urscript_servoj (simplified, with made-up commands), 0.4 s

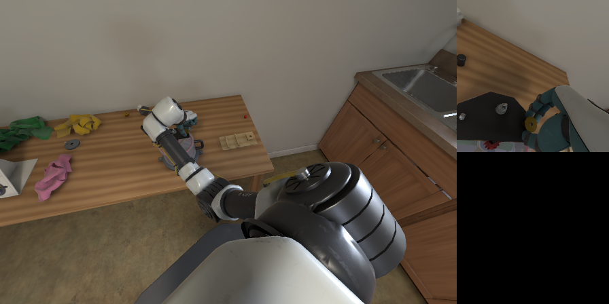R joints 31 -4 82 -31 -88 46, 563 -281 142, 0 1 -100, 63 -78 -1, 18, tips 15 31 124, 23 64 125, 6 63 125, -10 42 56, -22 41 52. Torso joints 456. Base. Head -43 53. Camera 46 -53 691, 44 -41 -80, -68 -73 0
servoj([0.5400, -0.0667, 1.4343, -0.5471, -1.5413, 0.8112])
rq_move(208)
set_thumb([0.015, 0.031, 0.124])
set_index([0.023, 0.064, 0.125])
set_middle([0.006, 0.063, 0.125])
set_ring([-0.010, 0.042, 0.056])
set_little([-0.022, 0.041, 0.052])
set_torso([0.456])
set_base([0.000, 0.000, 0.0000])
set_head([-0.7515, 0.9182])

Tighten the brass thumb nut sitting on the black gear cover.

servoj([0.8028, -0.1059, 0.9337, -0.7253, -1.8527, 1.6739])
rq_move(248)
set_thumb([0.018, 0.043, 0.120])
set_index([0.022, 0.058, 0.123])
set_middle([0.006, 0.057, 0.122])
set_little([-0.021, 0.041, 0.052])
set_head([-0.7487, 0.9186])
